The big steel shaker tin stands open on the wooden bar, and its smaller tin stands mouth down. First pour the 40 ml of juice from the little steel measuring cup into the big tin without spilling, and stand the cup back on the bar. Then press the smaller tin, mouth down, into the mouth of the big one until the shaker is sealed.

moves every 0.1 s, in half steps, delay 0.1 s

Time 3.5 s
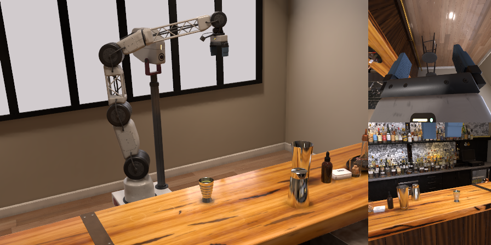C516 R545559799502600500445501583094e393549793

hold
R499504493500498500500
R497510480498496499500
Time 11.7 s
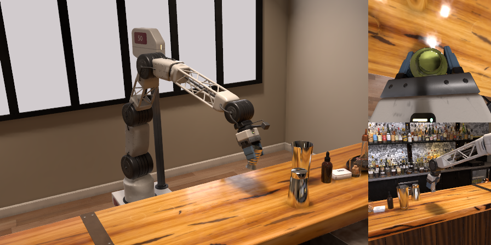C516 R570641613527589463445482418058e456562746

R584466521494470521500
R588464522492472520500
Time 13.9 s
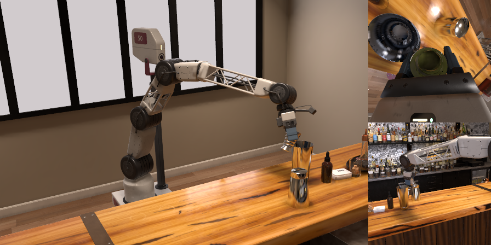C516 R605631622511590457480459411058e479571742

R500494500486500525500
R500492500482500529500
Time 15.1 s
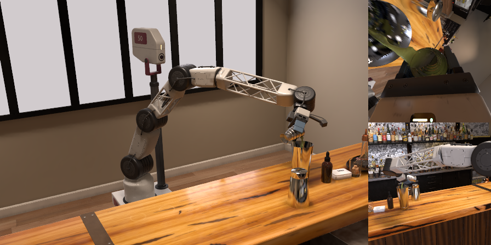C516 R607626623458553426523427435058e497579742

R507490505478500532500
R509494506480500533500
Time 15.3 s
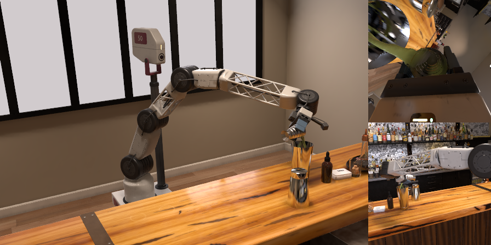C516 R608625624452541423531426441058e499581742

R510494506480500533500
R510494506480500533500
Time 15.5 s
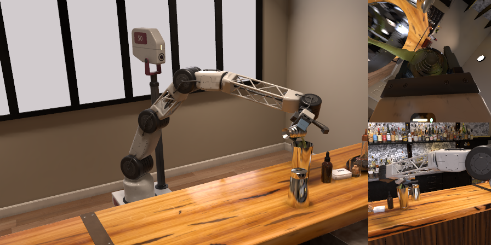C516 R609624624448530420540426446058e502583742

R509494506481500531500
R509496504482500529500
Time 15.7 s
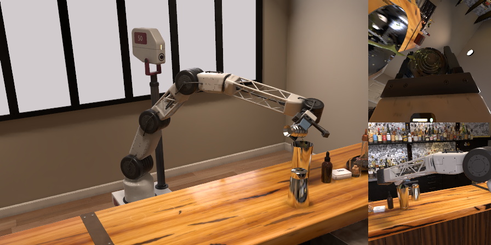C516 R610623625445518419549428451058e504584742

R507498503487500523500
R506500502490500513500
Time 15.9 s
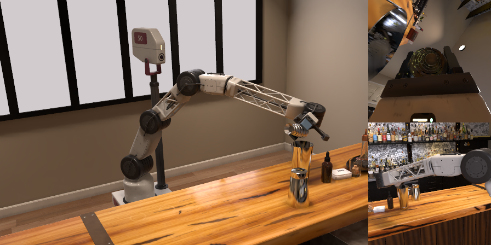C516 R611623625444508418556430455058e506586742

R501498503495500507500
hold
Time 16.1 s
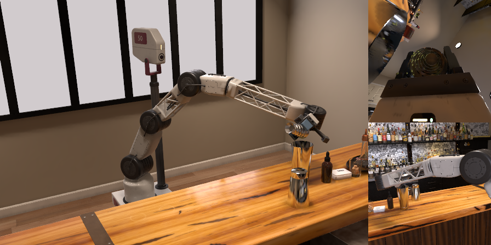C516 R611623626443505418558431456058e506586742

R500498500
hold
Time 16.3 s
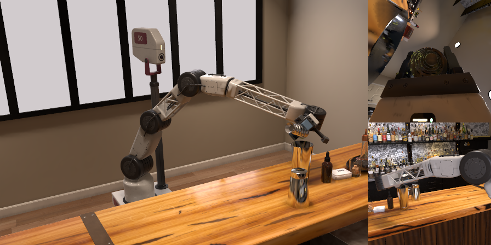C516 R611623626443505418558431456058e506586742

hold
hold
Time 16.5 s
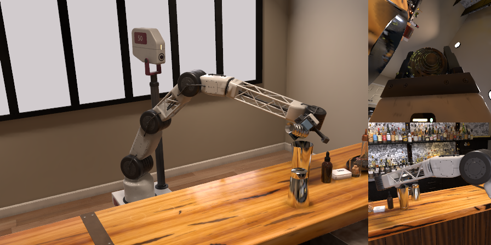C516 R611623626443505418558431456058e506586742

hold
R496502499506500491500
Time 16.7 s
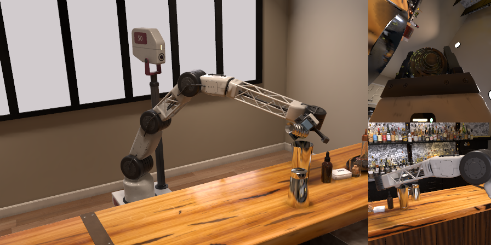C516 R611623626443505418558431456058e506586742

R493502495512500481500
R488502493521500463500
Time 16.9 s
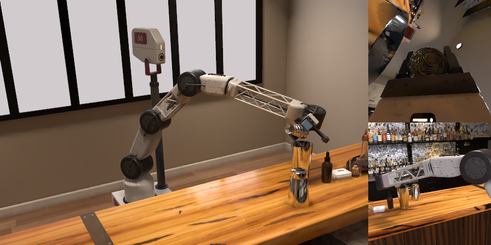C516 R610623625444512418553429453058e505585742

R484506491529500449500
R482506491536500441500
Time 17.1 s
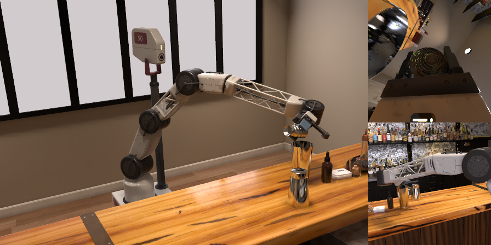C516 R609624624448530420540426446058e502583742

R487510490538500438500
R488510493539500436500
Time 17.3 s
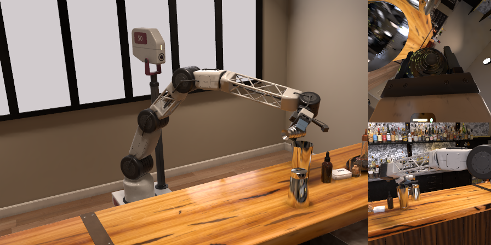C516 R607625623457552426522427436058e497579742

R484512491539500436500
R464510488534500442500
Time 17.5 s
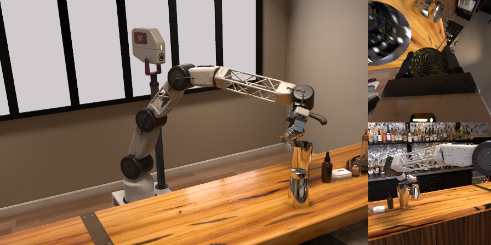C516 R606626622472570434505433426058e491576742

R441512481528504451500
R417522475523510458500
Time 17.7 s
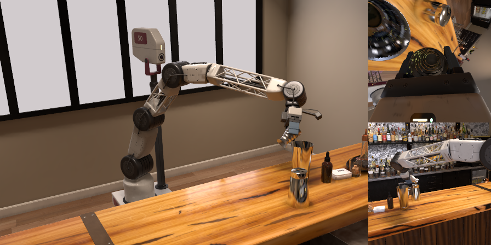C516 R600628621485581443492441419058e483572743

R402530471522516461500
R397538472519522463500
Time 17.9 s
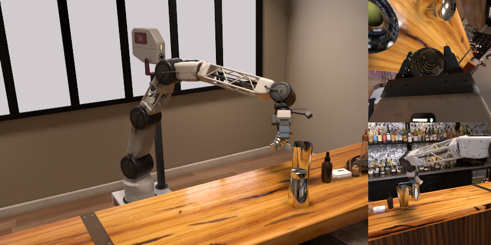C516 R589631618495586450480450416058e474568743

R398540474515528463500
R400544475513532462500
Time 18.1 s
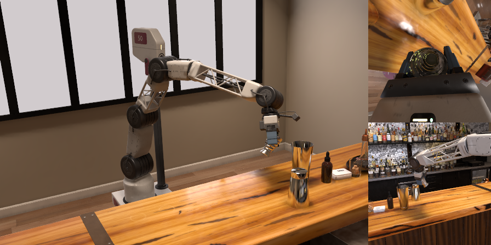C516 R578635615502589455464459416058e466566744

R400546475511536461500
R402548476509538461500e438474514
